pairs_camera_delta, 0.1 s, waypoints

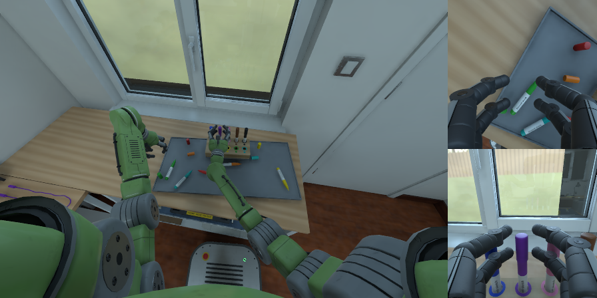R -20 -102 806, 5 -80 60, 100 4 -3, 26, tips 18 -21 147, 18 21 147, -18 21 147, -18 -21 147. L -323 7 741, 1 42 91, 90 -40 17, 35, tips 18 25 147, 18 -25 147, -18 -25 147, -18 25 147. Base. Camera 734, 0 -60 -80

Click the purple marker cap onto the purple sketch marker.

R: position x=-1 y=+0 z=-1 grip=-10 thumb thumb_x=+0 thumb_y=+5 thumb_z=+0 index index_x=+0 index_y=-5 index_z=+0 middle middle_x=+0 middle_y=-5 middle_z=+0 ring ring_x=+0 ring_y=+6 ring_z=+0 | L: position x=+0 y=+0 z=+0 rotation rx=+0.1 ry=-0.2 rz=+0.2 grip=+1 thumb thumb_x=+0 thumb_y=+0 thumb_z=+0 index index_x=+0 index_y=+0 index_z=+0 middle middle_x=+0 middle_y=-1 middle_z=+0 ring ring_x=+0 ring_y=+0 ring_z=+0 | base forward=-1 left=+0 turn_left=+0.0
